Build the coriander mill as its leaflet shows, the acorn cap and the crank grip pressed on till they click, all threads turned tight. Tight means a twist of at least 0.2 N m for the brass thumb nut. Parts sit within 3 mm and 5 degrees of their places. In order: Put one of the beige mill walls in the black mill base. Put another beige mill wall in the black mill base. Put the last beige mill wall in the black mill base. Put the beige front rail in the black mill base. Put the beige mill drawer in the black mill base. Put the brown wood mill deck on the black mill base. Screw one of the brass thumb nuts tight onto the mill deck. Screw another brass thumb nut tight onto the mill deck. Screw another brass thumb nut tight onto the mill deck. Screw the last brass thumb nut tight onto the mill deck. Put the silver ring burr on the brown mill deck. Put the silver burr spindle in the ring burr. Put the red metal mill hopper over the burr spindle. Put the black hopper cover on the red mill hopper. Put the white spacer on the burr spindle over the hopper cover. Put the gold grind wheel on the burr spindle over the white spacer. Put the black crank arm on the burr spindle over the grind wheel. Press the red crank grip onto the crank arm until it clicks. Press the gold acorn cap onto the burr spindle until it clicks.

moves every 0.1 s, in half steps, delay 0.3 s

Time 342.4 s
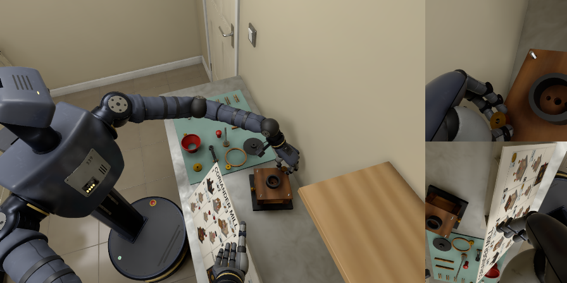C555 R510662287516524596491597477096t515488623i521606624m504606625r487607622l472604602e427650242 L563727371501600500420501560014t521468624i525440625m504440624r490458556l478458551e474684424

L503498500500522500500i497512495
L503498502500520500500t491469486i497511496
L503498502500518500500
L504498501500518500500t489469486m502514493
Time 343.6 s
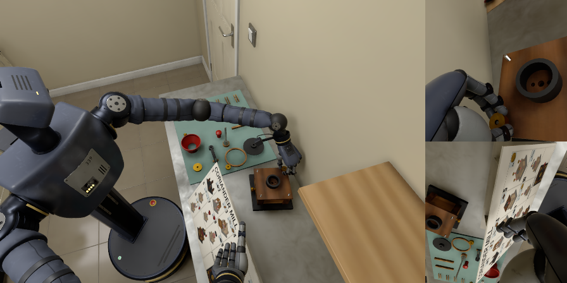C555 R510662287516524596491597477096t515488623i521606624m504606625r487607622l472604602e427650242 L562727371501600500449501586013t521468624i524442624m506439625r490457556l478458551e478681418

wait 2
Lt495481493i499506498m500509496
L504500501t498497499i500501499m500502499
L504498501502502501500t500501500i500499500m500499500
Lt499502500i500498500m500497500
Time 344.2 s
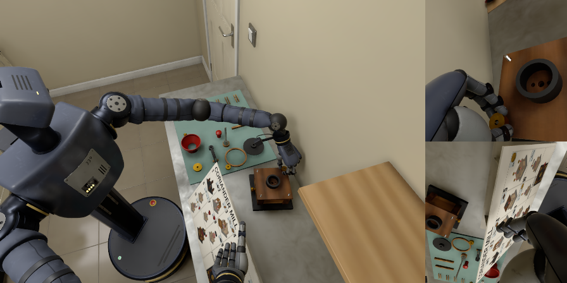C555 R510662287516524596491597477096t515488623i521606624m504606625r487607622l472604602e427650242 L562727371501600499449501586013t520468624i524442624m506438625r490457556l478458551e477682418

Lt498503500i500496500m500496500
Lt497505499i500493500m500493500r500501501l500501501
Lt494514500i499484501m500486500r500500503
Lt492518499i499483501m500485500r500501504l500502505
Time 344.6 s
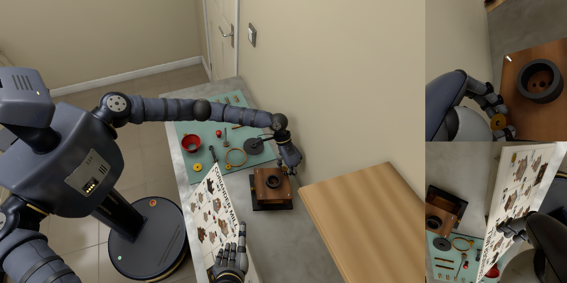C555 R510662287516524596491597477096t515488623i521606624m504606625r487607622l472604602e427650242 L563727371501600500449501586018t523472624i525440624m506437625r490457556l478458551e478681417

Lt494513500i499487501r500501503l501501504
Lt498505500r500502506l501502504
Lt500499501i500497500l501501504
Li500499500r500501505l500500504
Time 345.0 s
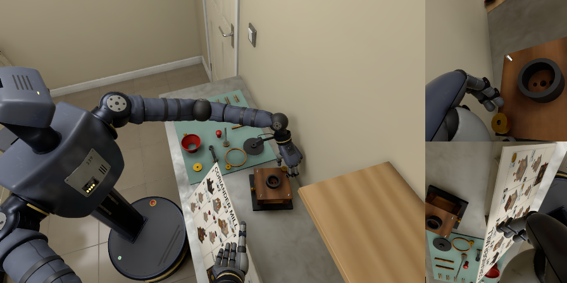C555 R510662287516524596491597477096t515488623i521606624m504606625r487607622l472604602e427650242 L563727371501600500449500586048t516486624i524424625m506422625r490458559l478460554e478681417

Lr500500502
Lt500499500r500500502
L499492502
L497472500
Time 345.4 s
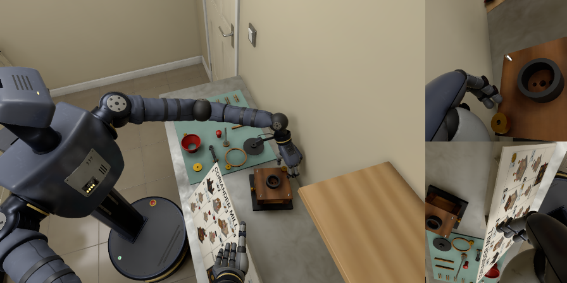C555 R510662287516524596491597477096t515488623i521606624m504606625r487607622l472604602e427650242 L563727371501600500449500586053t515488625i524420626m506419625r490460565l479461559e478681417

L486454505500498500500
L455446513500492500500
L420454525499488502500
L398476530499486502500
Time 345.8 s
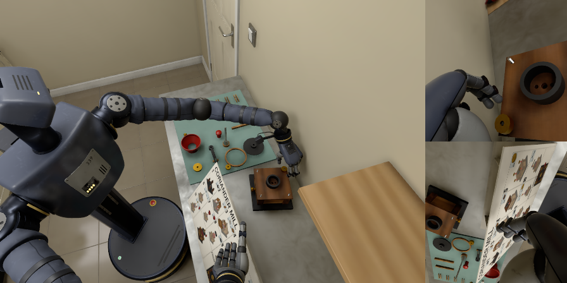C555 R510662287516524596491597477096t515488623i521606624m504606625r487607622l472604602e427650242 L562723371501600500449500586052t515487625i524420626m506419625r490459566l478461560e478680418

L387498532499484502500
L383516531499484502500e420474607
L387530529499486502500e423454597
L390540528500486503500e429440582
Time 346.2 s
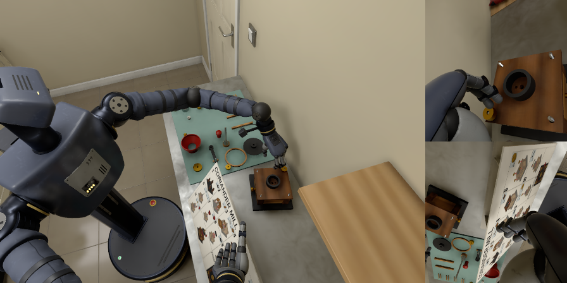C555 R510662287516524596491597477096t515488623i521606624m504606625r487607622l472604602e428650242 L545716376501600500441500581052t515487625i524420626m506419625r490459566l478461560e469681436

L395550528499484504500e439428566
L402562525498486503500
L417568522499490502500
L443566514499494502500
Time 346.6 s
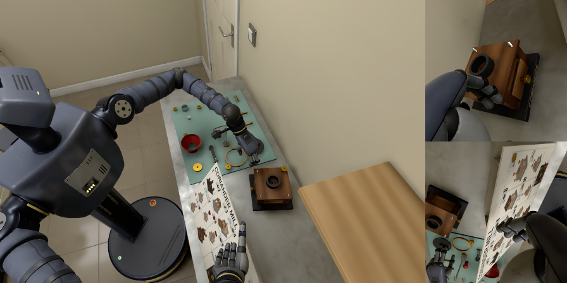C555 R510662287516524596491597477096t515488623i521606624m504606625r487607622l472604602e428650242 L520723383501600501432500574052t515487625i524420626m506419625r490459566l478461560e452672457

L467556507499496502500
L485544503
L496530502
L500514500
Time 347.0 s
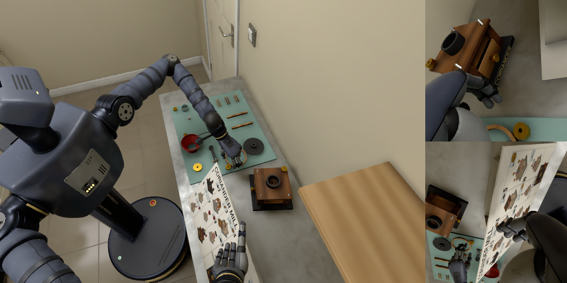C555 R510662287516524596491597477096t515488623i521606624m504606625r487607622l472604602e427649242 L505737387500600499427500569052t515487625i524420626m506419625r490459566l478461560e444660465

hold
hold
L500510500503498500500t500498500i500503500m500502500
L500520500t500495500i500505500m500505500
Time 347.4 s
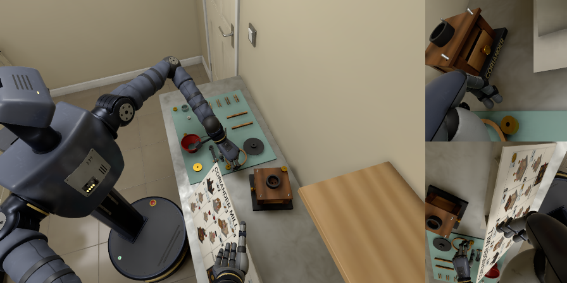C555 R510662287516524596491597477096t515488623i521606624m504606625r487607622l472604602e427649242 L503742387499600499427500568052t515487625i524420626m506419625r490459566l478461560e444662465

L498524499i500505500
L500524500t500495500i500505500m500505500
L500520500t500496500i500506500m500505500
L500512500t500496500i500506500m500505500
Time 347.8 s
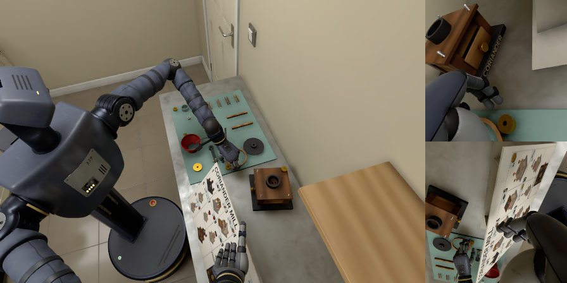C555 R510662287516524596491597477096t515488623i521606624m504606625r487607622l472604602e427649242 L503745387500600501426499568047t515484625i524423626m506422625r490459566l478461560e444665464

L500506500t500496500i500506500m500505500
Lt500496500i500506500m500505500
Lt500495500i500506500m500505500
Lt500495500i500506500m500505500
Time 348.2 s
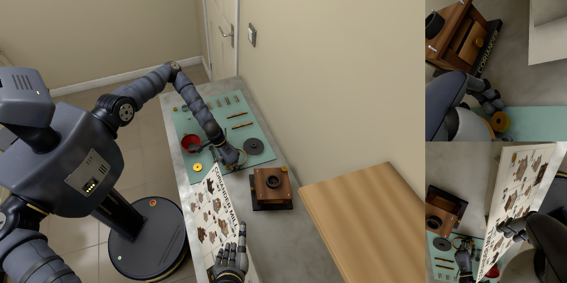C555 R510662287516524596491597477096t515488623i521606624m504606625r487607622l472604602e427649242 L503749387500600501426499568035t515479625i524430626m506428625r490459566l478461560e444668463

Lt500495500i500506500m500505500
Lt500495500i500506500m500505500
Lt500498500i500501500m500505500
Lt500500499m500505500
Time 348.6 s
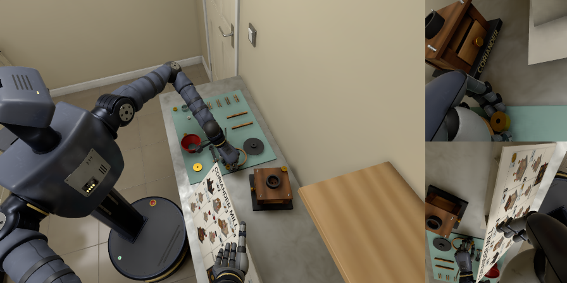C555 R510662287516524596491597477096t515488623i521606624m504606625r487607622l472604602e427649242 L503749387500600501426499568024t515474625i524437626m506434625r490459566l478461560e444668463

Lt500497499i500503499m500501500
Lt500490498i499508498m500502499r500500499l501500499
Lt501485497i499509498m500504498r500500497l501500497
Lt501485497
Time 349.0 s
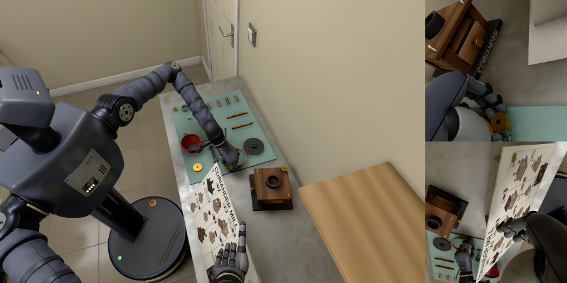C555 R510662287516524596491597477096t515488623i521606624m504606625r487607622l472604602e427649242 L504749387500600501426499568021t515474625i524438626m506439626r490459566l478461560e444668463

L500496500t502485496i498509497m500505497r500500497
L500482500r500500497l501500498
L504462495500502500500i498510497m499506497l501500498
L518442473500510500500t502485496r500500497l500500498
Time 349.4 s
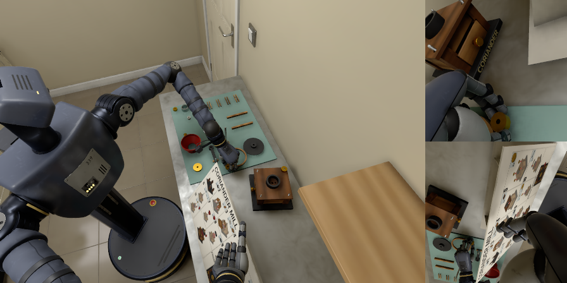C555 R510662287516524596491597477096t515488623i521606624m504606625r487607622l472604602e427649242 L503749387500600501426499568018t515472625i525439626m507439625r490460564l479461557e444668463

L535430451500516500500r500500497l500500498
L551430431500522500500t502484496l500500498
L561432418500528500500r500499497l500499498
L565436409500532500500i498510496l500499498
